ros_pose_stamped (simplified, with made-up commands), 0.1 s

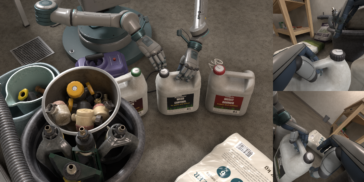R 609 55 335, 17 14 -97, 91 35 21, 57, tips 14 11 122, 21 83 123, 3 83 123, -12 83 119, -28 84 106. L 649 133 251, 0 -60 -80, -94 26 -20, 8, tips 10 -36 121, 17 -64 123, 4 -56 122, -12 -54 118, -27 -73 108. Camera 1561 -382 1410, -60 21 -77, 39 92 -5
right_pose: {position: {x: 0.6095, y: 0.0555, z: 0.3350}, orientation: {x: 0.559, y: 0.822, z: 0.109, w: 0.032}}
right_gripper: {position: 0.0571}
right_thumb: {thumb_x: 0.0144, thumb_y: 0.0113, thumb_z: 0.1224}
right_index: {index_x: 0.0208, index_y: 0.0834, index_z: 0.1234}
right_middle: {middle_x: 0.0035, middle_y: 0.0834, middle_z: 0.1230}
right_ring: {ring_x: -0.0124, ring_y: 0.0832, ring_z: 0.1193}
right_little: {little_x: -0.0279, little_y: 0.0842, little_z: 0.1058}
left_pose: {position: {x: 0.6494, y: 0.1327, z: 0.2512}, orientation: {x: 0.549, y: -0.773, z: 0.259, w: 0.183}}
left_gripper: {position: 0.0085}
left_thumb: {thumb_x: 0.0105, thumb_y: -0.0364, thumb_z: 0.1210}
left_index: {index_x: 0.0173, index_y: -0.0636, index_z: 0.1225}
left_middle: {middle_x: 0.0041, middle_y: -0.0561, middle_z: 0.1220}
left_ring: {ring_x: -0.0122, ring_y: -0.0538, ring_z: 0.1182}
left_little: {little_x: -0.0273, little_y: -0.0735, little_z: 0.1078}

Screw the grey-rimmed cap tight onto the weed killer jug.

right_pose: {position: {x: 0.6008, y: 0.0386, z: 0.3457}, orientation: {x: 0.448, y: 0.875, z: 0.180, w: 0.045}}
right_gripper: {position: 0.0573}
right_thumb: {thumb_x: 0.0145, thumb_y: 0.0115, thumb_z: 0.1224}
right_index: {index_x: 0.0209, index_y: 0.0843, index_z: 0.1226}
right_ring: {ring_x: -0.0124, ring_y: 0.0834, ring_z: 0.1193}
right_little: {little_x: -0.0278, little_y: 0.0843, little_z: 0.1055}
left_pose: {position: {x: 0.6730, y: 0.1174, z: 0.2651}, orientation: {x: 0.548, y: -0.775, z: 0.261, w: 0.178}}
left_gripper: {position: 0.0000}
left_thumb: {thumb_x: 0.0211, thumb_y: -0.0752, thumb_z: 0.0970}
left_index: {index_x: 0.0200, index_y: -0.0401, index_z: 0.1143}
left_middle: {middle_x: 0.0046, middle_y: -0.0472, middle_z: 0.1178}
left_ring: {ring_x: -0.0119, ring_y: -0.0518, ring_z: 0.1174}
left_little: {little_x: -0.0272, little_y: -0.0732, little_z: 0.1079}
